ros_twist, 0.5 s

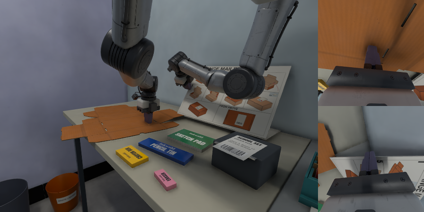R 451 -360 159, 14 -66 -74, -4 -75 67, 0. L 483 -104 16, 7 -3 -100, -14 -99 2, 0. Base. Camera -85 368 260, 70 -67 -23, -69 -72 1

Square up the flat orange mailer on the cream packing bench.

right_twist: {linear: {x: 0.000, y: 0.000, z: 0.000}, angular: {x: 0.00, y: 0.00, z: 0.00}}
right_gripper: {position: 0.005}
left_twist: {linear: {x: -0.012, y: 0.010, z: -0.001}, angular: {x: 0.00, y: 0.04, z: 0.01}}
left_gripper: {position: 0.000}
cmd_vel: {linear: {x: 0.000, y: 0.000}, angular: {z: 0.000}}
